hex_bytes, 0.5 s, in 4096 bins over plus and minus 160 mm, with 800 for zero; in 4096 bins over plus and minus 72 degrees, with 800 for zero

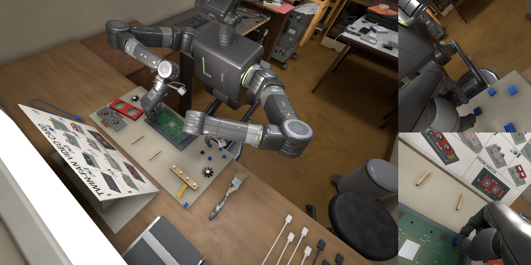R -142 680 560, -1 100 -2, -72 -1 -70, 0, tips 15 42 124, 19 51 125, 6 45 63, -10 42 56, -22 41 51. L 108 676 453, 0 100 0, -66 0 -75, 9, tips 15 -29 124, 15 -64 126, 6 -44 75, -10 -40 67, -21 -39 60. Base. Camera 1531, 7 81 58, 100 -9 0

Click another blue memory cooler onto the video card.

7DD7F565C7FB7FE7C7FBB7E56908567C59568528017F08538117DA8558077E78418037F19B78067FF800FF78007A180181B874802800800800800800800800800800800800800
